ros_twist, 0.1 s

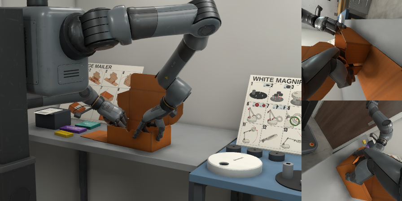R 475 -106 56, 30 13 -95, -37 93 1, 45, tips 21 30 123, 30 118 118, 6 64 127, -13 40 67. L 530 107 36, 62 1 -78, -3 100 -1, 0, tips 16 -38 107, 24 -52 108, 6 -45 63, -14 -43 57. Base. Camera -765 -1060 494, 77 60 -19, 62 -79 1

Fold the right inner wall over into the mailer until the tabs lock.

right_twist: {linear: {x: 0.007, y: -0.009, z: -0.006}, angular: {x: 0.07, y: 0.07, z: 0.05}}
right_gripper: {position: 0.043}
right_thumb: {thumb_x: 0.000, thumb_y: 0.000, thumb_z: 0.000}
right_index: {index_x: 0.000, index_y: 0.000, index_z: 0.000}
right_middle: {middle_x: 0.000, middle_y: 0.000, middle_z: 0.000}
right_ring: {ring_x: 0.000, ring_y: 0.000, ring_z: 0.000}
left_twist: {linear: {x: 0.000, y: 0.000, z: 0.000}, angular: {x: 0.00, y: 0.00, z: 0.00}}
left_gripper: {position: 0.000}
left_thumb: {thumb_x: 0.000, thumb_y: 0.000, thumb_z: 0.000}
left_index: {index_x: 0.000, index_y: 0.000, index_z: 0.000}
left_middle: {middle_x: 0.000, middle_y: 0.000, middle_z: 0.000}
left_ring: {ring_x: 0.000, ring_y: 0.000, ring_z: 0.000}
cmd_vel: {linear: {x: 0.000, y: 0.000}, angular: {z: 0.00}}
